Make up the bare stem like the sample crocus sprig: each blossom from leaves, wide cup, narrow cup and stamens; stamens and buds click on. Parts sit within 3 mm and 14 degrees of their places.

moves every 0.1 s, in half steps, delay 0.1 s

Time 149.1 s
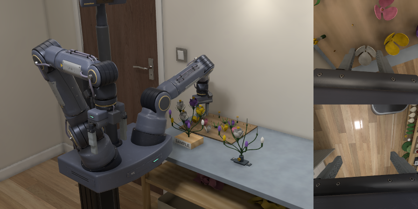C521 R462642534500600500567500575110e408582591 L561735808500600500405500467048e555639740

hold
L499496499
L499484499500500500497
L498466496e503482487
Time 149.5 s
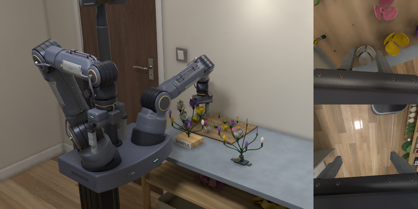C521 R462642534500600500567500575110e408582591 L561735808500600500405500467045e555639740

L502446483
L506434463500500500497
L509430441
L514436424
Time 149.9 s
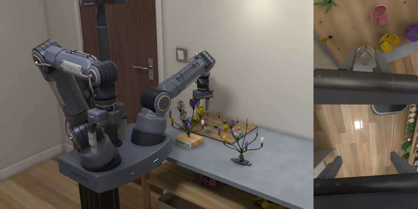C521 R462642535500600500567500575110e408582591 L562724804500600500405500467042e556631735

L516442415
L516446410500500500497
L516452407500500500496
L517454405500500500508
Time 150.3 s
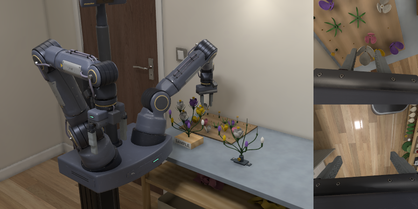C521 R462642534500600500567500575110e408582591 L566712787500600500406500467040e555614720

L516458407
L516460407497500500508e471446437
L517462408
L518462404
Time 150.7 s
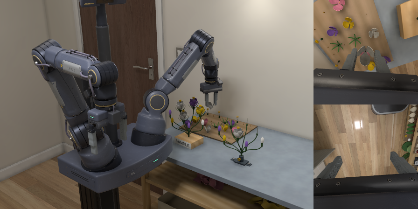C521 R462642534500600500567500575110e408582591 L570702766500600500406500467038e549600705

L518464404
L518468404
L520468402500502500500
L518468404
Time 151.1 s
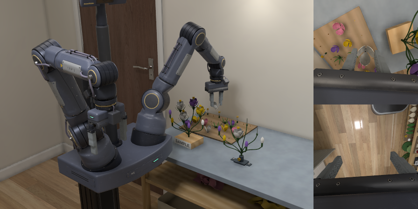C521 R462642534500600500567500575110e408582591 L574695745500600500406500467038e537589694

L518470401e450476475
L519472400
L519472400
L518474398
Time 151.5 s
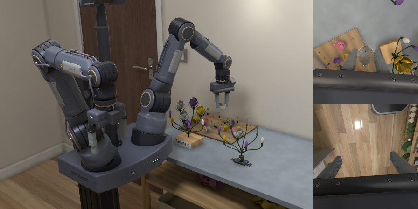C521 R461642534500600500567500575110e408582591 L578688724500600500405500467037e526583688

L519476400
L520480402
L517492411
L513504428
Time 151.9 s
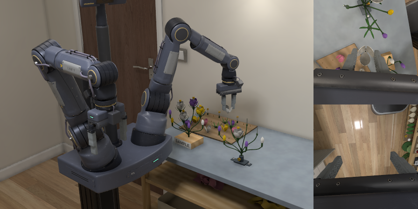C521 R462642534500600500567500575110e408582591 L583683702500600500405500468037e522582677

L506518463
L501524490
L497516503
hold
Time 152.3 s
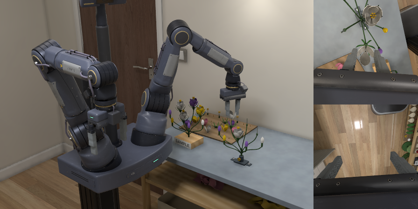C521 R462642534500600500567500575110e408582591 L585687692500600500405500468037e524583671

hold
L499498501
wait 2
L499500504
hold
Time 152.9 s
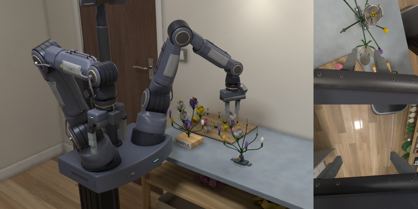C521 R462642534500600500567500575110e408582591 L585687692500600500405500468037e524583671

hold
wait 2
L496502502
L496504502
L496506502
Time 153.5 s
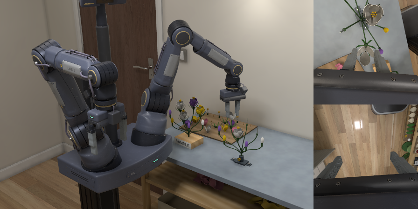C521 R462642534500600500567500575110e408582591 L585688692500600500405500468037e524583671

L496506502
L499504501
L499506501
L499508501
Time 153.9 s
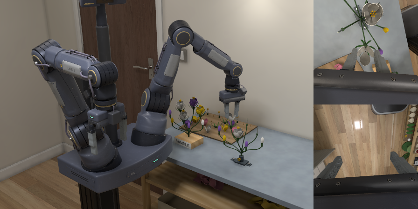C521 R462642534500600500567500575110e408582591 L584689692500600500405500468037e525584671

L499510501
L499510501
L499510501
L497510503
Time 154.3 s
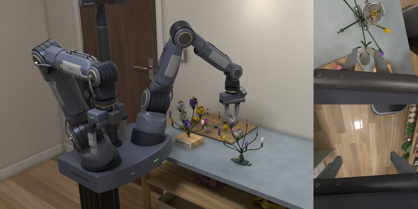C521 R462642534500600500567500575110e408582591 L584691692500600500405500468037e527584671

L496510502
L497510500
L499508501
L499506501
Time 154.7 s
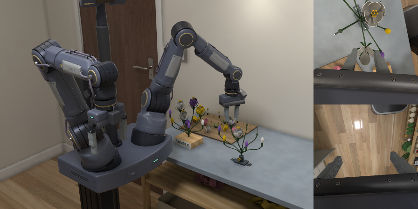C521 R462642534500600500567500575110e408582591 L584694692500600500405500468037e528585671

hold
hold
hold
L499498501500500500516
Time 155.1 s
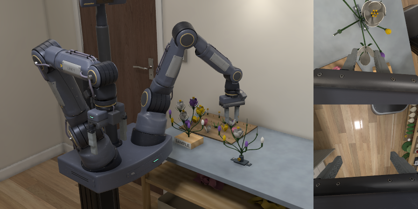C521 R462642534500600500567500575110e408582591 L584695692500600500405500468037e529585671

hold
hold
hold
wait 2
L499490501
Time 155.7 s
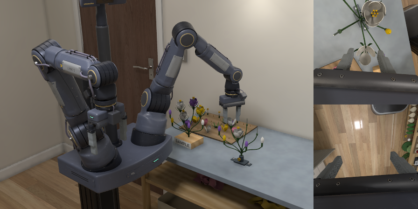C521 R462642534500600500567500575110e408582591 L584695692500600500405500468053e529585671

L499474501
L495468517500504500500
L490472550500510500500
L488488580500516500500
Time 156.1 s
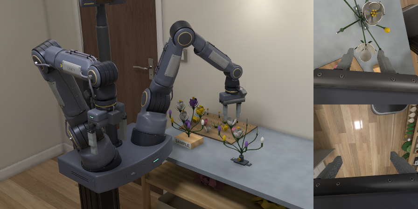C521 R461642534500600500567500575110e408582591 L584690694500600500405500469053e526584672

L490510596500518500500
L492524600500516500500
L492532600500516500500
L492534597500518500500
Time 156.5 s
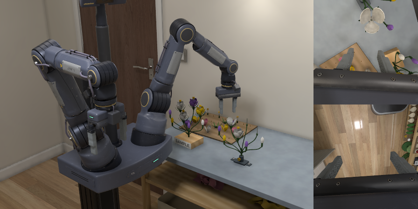C521 R461642534500600500567500575110e408582591 L582692713500600500402500481053e528584684

L489538597500518500500
L486542594500516500500
L486544594501516499500
L480546592501516499500
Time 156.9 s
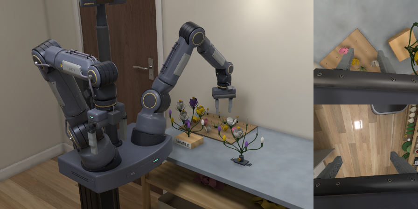C521 R462642534500600500567500575110e408582591 L580700734500600499400500494053e540590692

L473550588500516500500
L468554581500518500500
L459558576501518499500
L451558558501516499500
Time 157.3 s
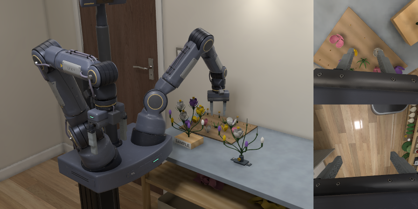C521 R462642534500600500567500575110e408582591 L575712753500600499400500507053e550600702

L446558537500516500500
L454550518500514500500
L473538506
L492520501
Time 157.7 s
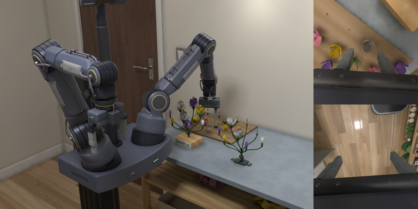C521 R462642534500600500567500575110e408582591 L565725762500600499402500519053e553607713

L497508500
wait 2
L499498499
hold
L499498499
